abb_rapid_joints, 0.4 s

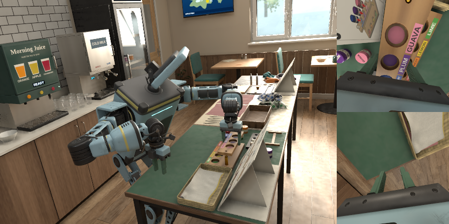R joints 121 66 -83 128 96 -97 -28, 400 -286 134, -1 -1 -100, 100 1 -1, 41. L joints 118 39 -87 104 90 -92 -10, 504 170 96, -1 0 -100, -97 -25 1, 73. Torso joints 368. Base. Camera 1185 -989 769, -66 67 -33, 74 66 -12
T_ROB_R: MoveAbsJ [121.5,65.6,-83.2,128.0,95.8,-96.5,-27.7], vmax, fine, tool0;
T_ROB_R: g_MoveTo 40.5;
T_ROB_L: MoveAbsJ [118.4,38.6,-87.2,103.9,89.7,-92.4,-10.2], vmax, fine, tool0;
T_ROB_L: g_MoveTo 72.6;
Set_torso [367.7];
Set_base [0.0,0.0,0.0];

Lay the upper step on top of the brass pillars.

T_ROB_L: MoveAbsJ [117.6,38.6,-87.5,103.9,88.9,-91.8,-10.2], vmax, fine, tool0;
T_ROB_L: g_MoveTo 62.6;
Set_base [0.0,0.1,0.0];
